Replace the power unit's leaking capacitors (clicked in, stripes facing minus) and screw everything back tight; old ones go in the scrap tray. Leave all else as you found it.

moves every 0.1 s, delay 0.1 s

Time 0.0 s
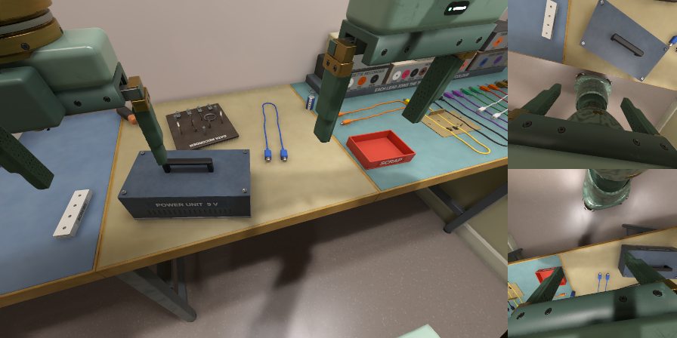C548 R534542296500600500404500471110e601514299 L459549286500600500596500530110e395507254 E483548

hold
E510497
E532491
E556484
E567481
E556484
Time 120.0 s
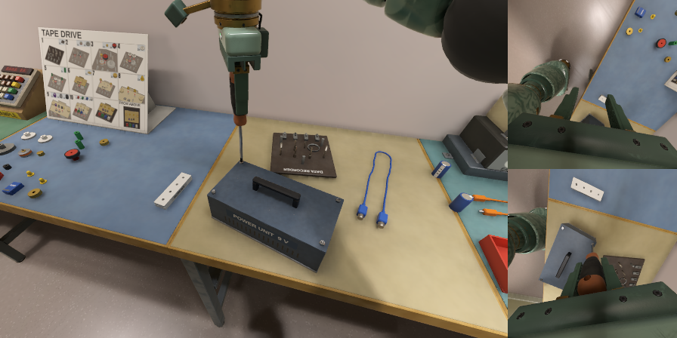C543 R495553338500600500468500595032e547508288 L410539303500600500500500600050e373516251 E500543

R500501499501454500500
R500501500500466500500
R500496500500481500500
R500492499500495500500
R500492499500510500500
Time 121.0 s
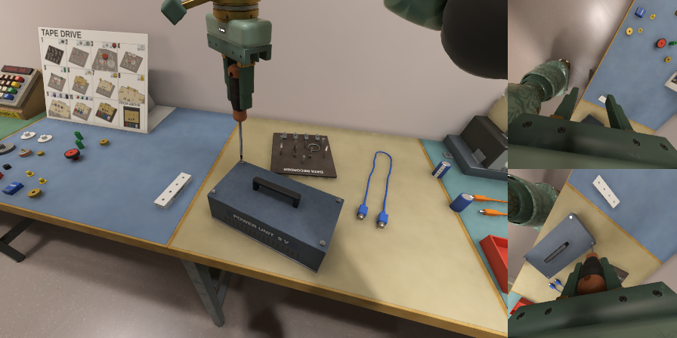C543 R495551338500600500450500587032e545507287 L410539303500600500500500600050e373516251 E500543

R501500499500556500500
R500499499500556500500
R500499500499556500500
R500499499499555500500
R500500499500555500500
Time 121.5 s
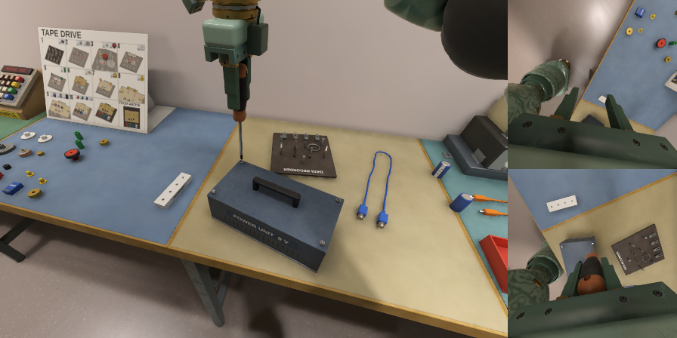C543 R494550338500600500547500588032e545507287 L410539303500600500500500600050e373516251 E500543

R500500499500556500500
R500499500500556501500
R500499500499556500500
R501499500499556500500
R500499499499556500500e500505503
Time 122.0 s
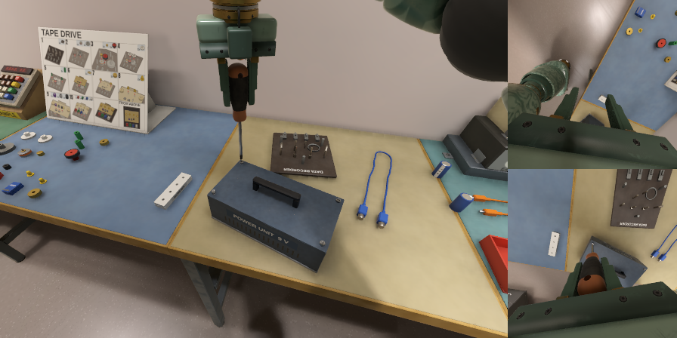C543 R494551338500600500600500508032e546507288 L410539303500600500500500600050e373516251 E500543

R500499499500556500500
R501499499500556500500
R501500499499556500500
R500499499499556500500
R500499500499556500500
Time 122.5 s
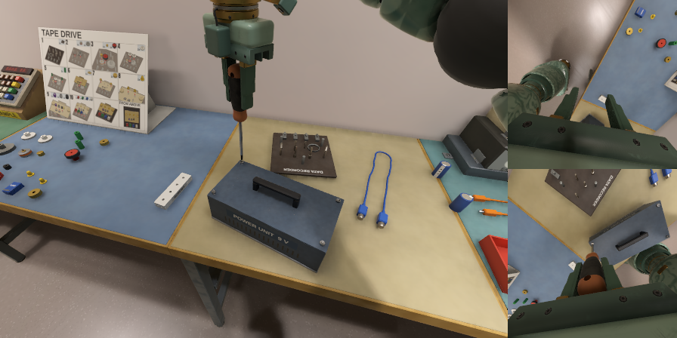C543 R495551338500600500560500420032e546509289 L410539303501600500500500600050e373517251 E500543

R500499500500556500500
R501500499500556500500
R501499499499554500500
R501499499499545501500
R500499499500533500500
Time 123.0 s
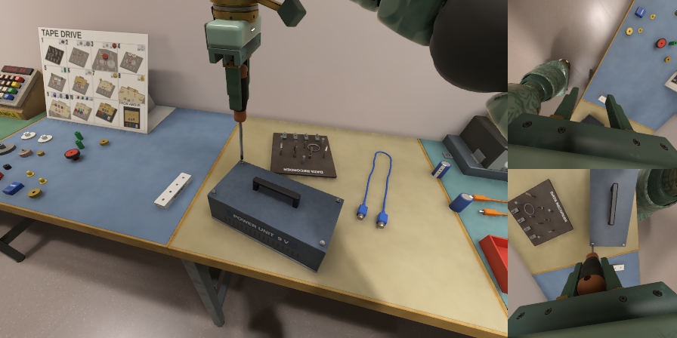C543 R495551338500600500473500404032e546510289 L410539303501600500500500600050e373517251 E500543

R500500499500518500500
hold
hold
hold
R500500499
R500502499
